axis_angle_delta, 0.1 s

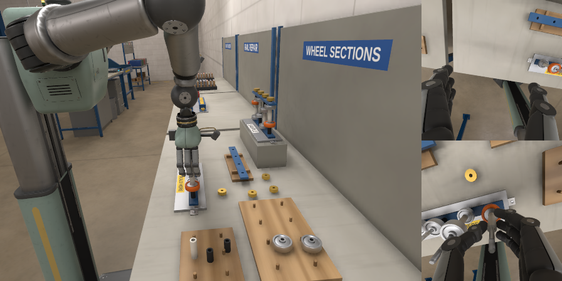R 385 -171 118, 1 0 -100, -27 -96 0, 13, tips 0 -16 145, 23 13 147, 0 15 147, -23 14 146. L 425 331 301, 1 0 -100, 0 -100 0, 126, tips 0 76 145, 23 -74 147, 0 -74 147, -23 -74 147. Base. Camera 332 -915 488, 15 93 -35, 98 -17 -5

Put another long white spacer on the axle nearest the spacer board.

right position: 0.0 0.0 0.1; gripper: 1.4; thumb: 0.0 -0.1 0.0; index: 0.0 0.1 0.0; middle: 0.0 0.1 0.0; ring: 0.0 0.1 0.0
left position: 0.0 0.0 0.0
base: 0.0 0.0 0.0
